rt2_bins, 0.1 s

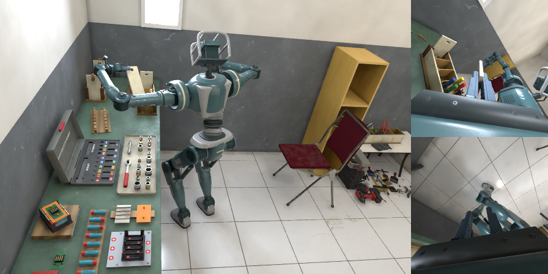R 337 -326 116, -19 18 -96, -82 -57 6, 31. L 438 338 347, 18 -97 -19, -75 -26 61, 7. Base. Camera -1316 1152 1143, 62 -55 -56, -60 -79 11

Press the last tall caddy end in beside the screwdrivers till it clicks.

0 128 128 128 128 128 128 182 127 122 130 125 120 120 255 128 128 128
